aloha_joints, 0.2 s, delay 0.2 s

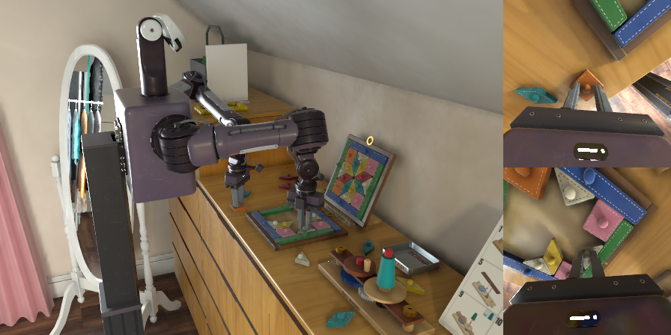R joints 98 19 -117 90 -65 8 -55, 489 -72 1066, 0 1 -100, 60 -80 -1, 13. L joints 101 52 -123 125 -66 -8 -68, 357 206 1058, 0 0 -100, -73 -68 0, 28. Torso joints 933. Base. Camera -130 -1228 1759, 33 88 -35, 93 -36 -2
[1.764, 0.908, -2.153, 2.181, -1.146, -0.144, -1.186, 0.26, 1.712, 0.335, -2.041, 1.579, -1.138, 0.132, -0.968, 0.12, 0.933, 0.000, 0.000, 0.000]

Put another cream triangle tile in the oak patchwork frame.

[1.758, 0.909, -2.150, 2.180, -1.146, -0.149, -1.189, 0.26, 1.708, 0.338, -2.045, 1.578, -1.137, 0.130, -0.971, 0.00, 0.933, 0.000, 0.000, 0.000]
